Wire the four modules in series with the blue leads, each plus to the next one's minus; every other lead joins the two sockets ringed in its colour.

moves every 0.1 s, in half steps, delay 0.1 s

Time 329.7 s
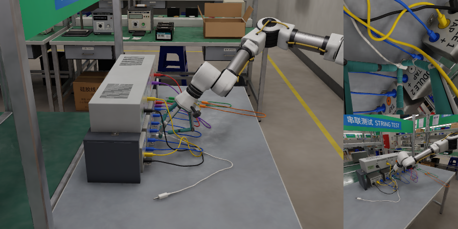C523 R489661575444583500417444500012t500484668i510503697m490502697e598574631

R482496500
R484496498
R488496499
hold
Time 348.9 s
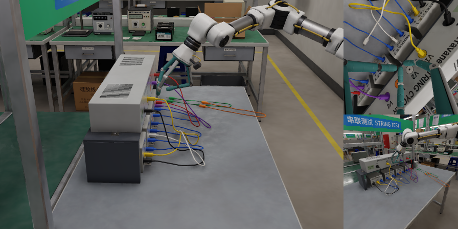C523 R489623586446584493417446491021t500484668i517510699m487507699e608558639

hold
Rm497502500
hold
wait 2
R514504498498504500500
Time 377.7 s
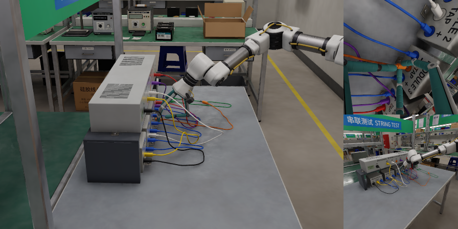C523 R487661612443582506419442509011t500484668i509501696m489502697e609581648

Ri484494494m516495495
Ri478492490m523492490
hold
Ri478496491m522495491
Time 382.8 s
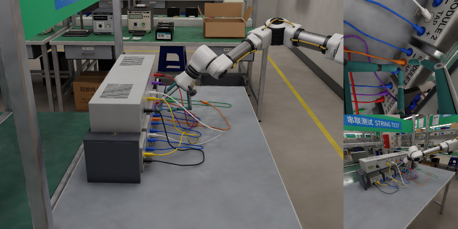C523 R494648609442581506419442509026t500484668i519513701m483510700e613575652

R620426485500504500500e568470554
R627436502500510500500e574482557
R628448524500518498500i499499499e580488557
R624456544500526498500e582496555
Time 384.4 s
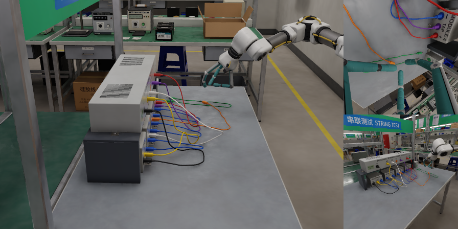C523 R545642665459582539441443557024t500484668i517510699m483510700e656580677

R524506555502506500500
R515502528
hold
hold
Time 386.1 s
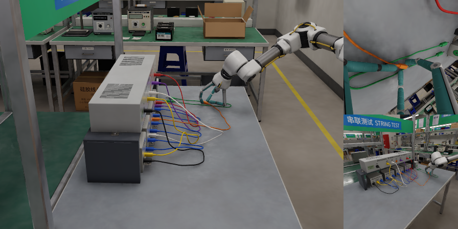C523 R542669677464582544448443563024t500484668i517510699m483510700e652586676

hold
hold
hold
Ri488493496m512493496
hold
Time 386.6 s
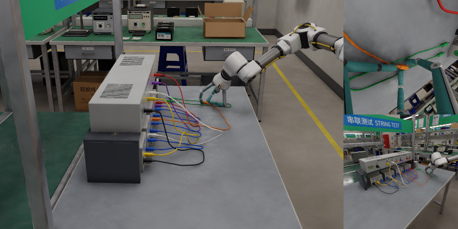C523 R542669676464582544448443563015t500484668i511506698m489506698e652586676

Ri488493496m512493496
Ri488494495m512494495
Ri488496495m512496495
Rm512497496
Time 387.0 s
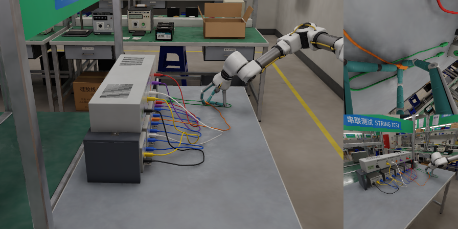C523 R542669676464582544448443563012t500484668i510503697m490503697e652586676

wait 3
R500482496
R499462492
R496432483500498500500i489498496
R495406475500494500500m511499496
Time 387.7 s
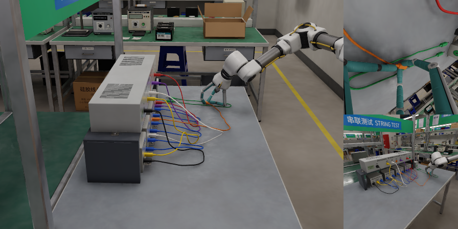C523 R542666676464582544448443563012t500484668i510502696m490503697e652586676

R492386461500486500500
R490374443500478500500
R486376422500470500500e498466498
R485384402500462500500
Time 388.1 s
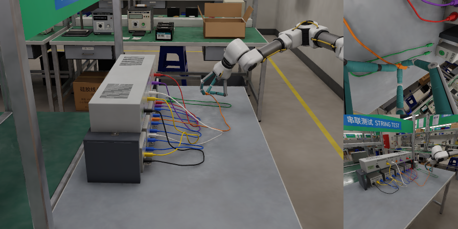C523 R540650670460582541443443559012t500484668i510502696m490503697e653582676

R480400387500458500500
R480414375500454500500
R478424369500454500500
R477428365500452500500e467468486
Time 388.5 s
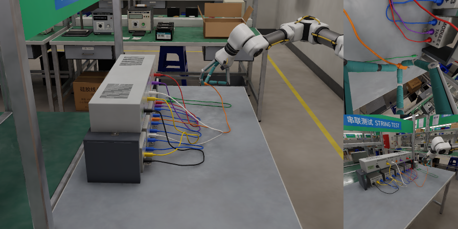C523 R536633650451582530430443543012t500484668i510502696m490503697e650577674

R473430364500452500500e462464480
R465434365500452500500e453464475
R450444368500454500500e441462469
R433454374500456500500e428464458
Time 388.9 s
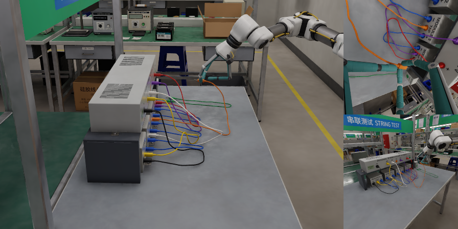C523 R530624628445582517421443524012t500484668i510502696m490503697e643571671

R414468382500458500500e419466451
R397478392500464500500e408470444
R384490403500472500500e401480431
R377498414498480502500e398484424
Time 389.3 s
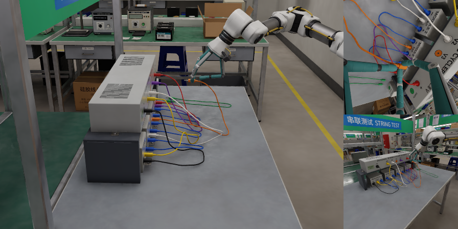C523 R515620611444582506418443507012t500484668i510502696m490503697e629566662

R387506433
R403510453
R426510474500498502500
R447508484
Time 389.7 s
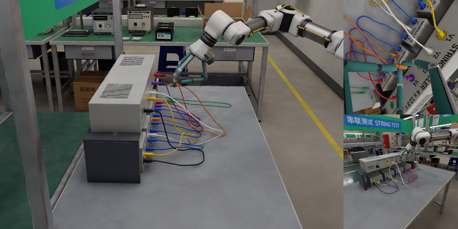C523 R500621602443582502418443504012t500484668i510502696m490503697e616565651

R469504493
hold
hold
hold
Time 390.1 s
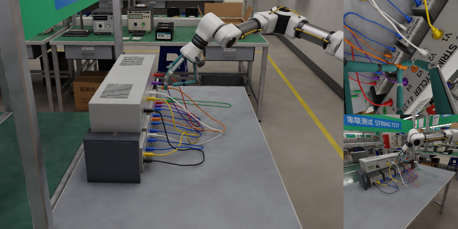C523 R494623601443582502418443504012t500484668i510502696m490503697e613565649

hold
hold
hold
R502496498
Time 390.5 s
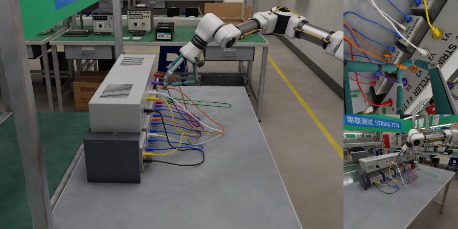C523 R494623601443582502418443504012t500484668i510502696m490503697e613565649

R496496498
R486496496500500498500
R478496496500502496500
R474498495
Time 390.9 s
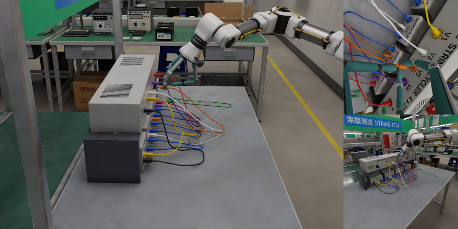C523 R492622601443582502418443504012t500484668i510502696m490503697e612565648

R476498497500502496500
R480498498
R482496500
R484498498
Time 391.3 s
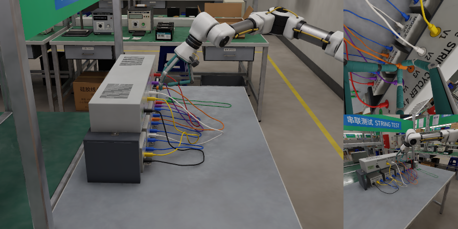C523 R489623601445583503417445504012t500484668i510502696m490503697e609565644

R486496498
hold
hold
hold
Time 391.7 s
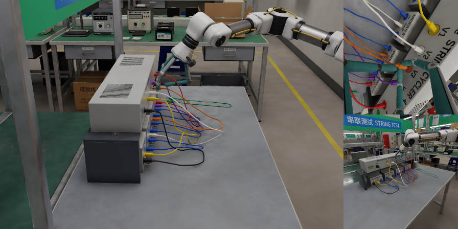C523 R487622601445584503417445504011t500484668i510501696m490502696e608565643

hold
hold
Ri483495494m517494494
Ri477493490m522492490
hold
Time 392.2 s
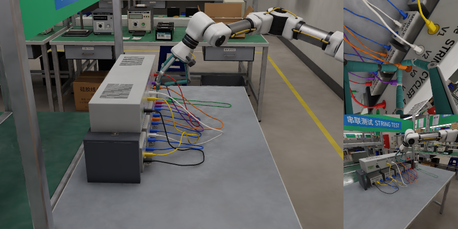C523 R487622601445583503417445504011t500484668i509498695m490499696e608565643

Ri478496491m522496491
Ri478498491
Rm522498491
hold
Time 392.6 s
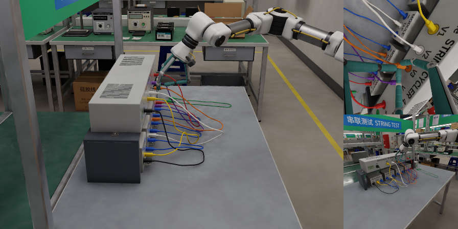C523 R487622601445583503417445504011t500484668i509498695m490499695e608565643

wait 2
R496498498
R490496499
R480496498e486496480
R474492499e481500476
R466490500e475500469
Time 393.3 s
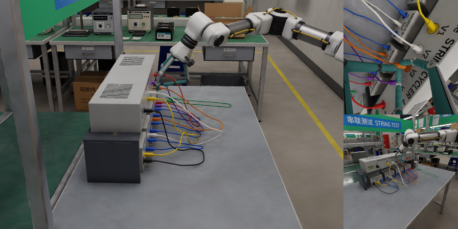C523 R485623601445584503417445505011t500484668i509496694m490497695e607565641

R464492500e477502469
R472494499e483502476
Re486502482
hold
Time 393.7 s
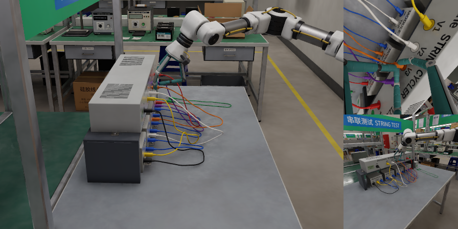C523 R481621601445584503416445504015t500484668i509490692m490492693e604564638

hold
hold
hold
hold
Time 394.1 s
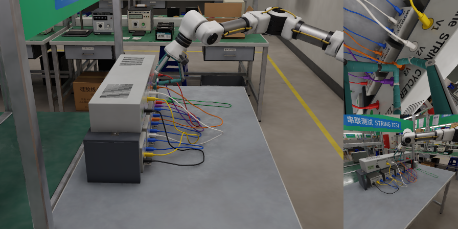C523 R481621601446584503416445505016t500484668i509489692m490491693e604564637

hold
R492498501
R492498503
R490496501
R490496499
R491498495
hold
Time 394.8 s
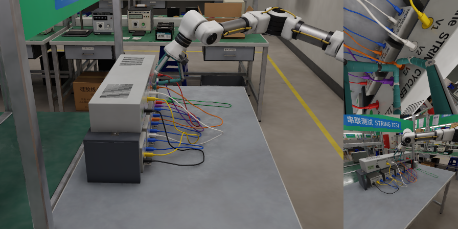C523 R480621601445584503416445505016t500484668i509489692m490491693e604564637

R492500497
hold
R494500499
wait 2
R504502498
R514504498
R516504498
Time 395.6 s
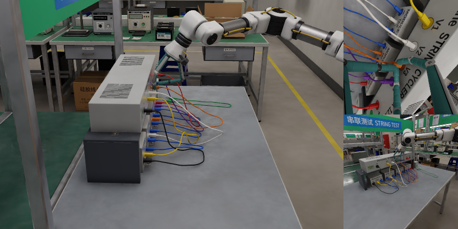C523 R481622601445584503417445504015t500484668i509491692m490493693e605565638

R512502497500500502500
hold
hold
hold
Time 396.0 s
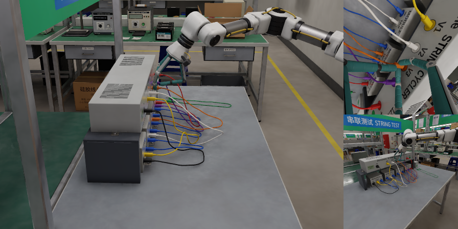C523 R482622601445583503417445505012t500484668i509495694m490497695e606565640

hold
Ri514508501m489506499
Ri513507500m491505497
Ri513507500m491505497
Ri509507503m492507502
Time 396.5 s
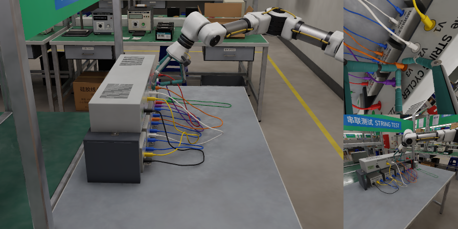C523 R482622601445583503417445505025t500484668i522502694m481502692e606565640

Ri500506504m499506505
R502498498i496505504m504504504
Ri494503502m504502504
Ri492505503
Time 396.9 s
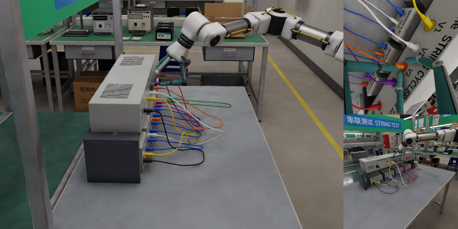C523 R482622601445583503417445505025t500484668i520507698m482508697e606565640

Ri491507503m500502503
Ri491509503m500503503
Ri495511502m500504503
Ri501513500m501505502
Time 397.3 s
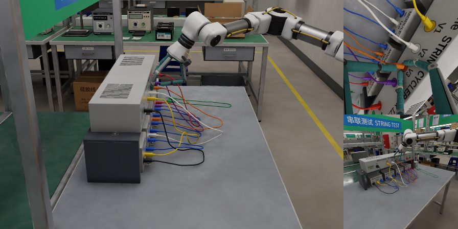C523 R483622601445583503417445504021t500484668i512508701m482509701e606565640

Ri507513498m501505500
Ri506510497m501505498
R500496498i503505498m498506498
R514498498500500502500i507505501m497505498
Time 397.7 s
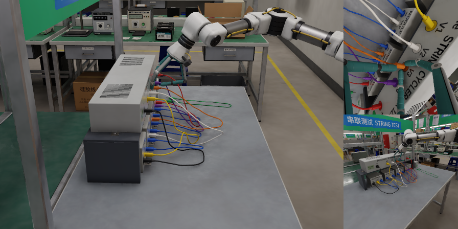C523 R483623601445583503417445504022t500484668i514510696m484510698e606565640

R532500498502498504500i509503503m495505500
R544504499501498506500i507499503m495502501
R546506499i502497502m499497501
R534504498i496497501m502496501
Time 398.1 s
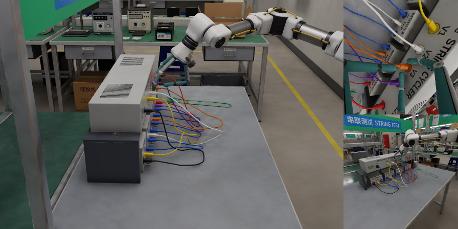C523 R488623601443582503418442504030t500484668i522511700m479512699e610566645

Ri495499500
R508498497m503499501
hold
Ri497499500m503499500
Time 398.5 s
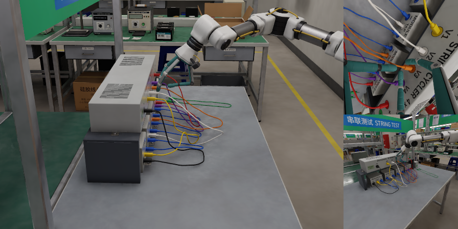C523 R490624601442582503418442504025t500484668i518510700m483510700e611566647

R502498498i488493496m512493496
Ri488493496
Ri488493496m512493496
Ri488494495m511493495
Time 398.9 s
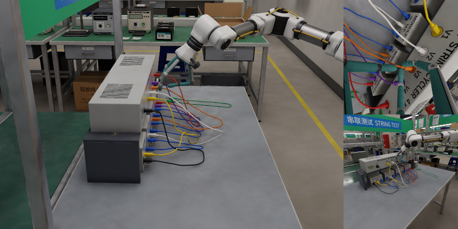C523 R490624601442582503418442503010t500484668i508504697m492504697e611566647

Rm511494495
hold
Ri489497496m510496496
hold
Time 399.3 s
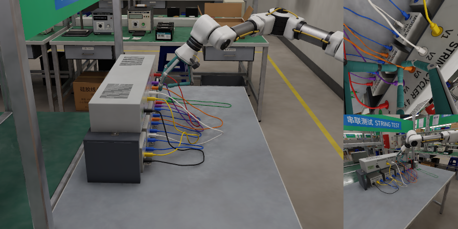C523 R490624601442582503418442503009t500484668i508503696m493503696e611566647

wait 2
R498494498
R490492497
R480488496
R472488497
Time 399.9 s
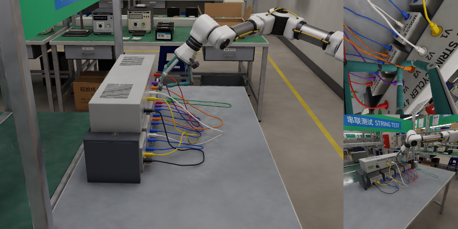C523 R488623601443582503418443503008t500484668i507500696m492500696e610566646

R468486498
R464486498
R460486498i491508499m509506499
R458488499i495510501m506509501
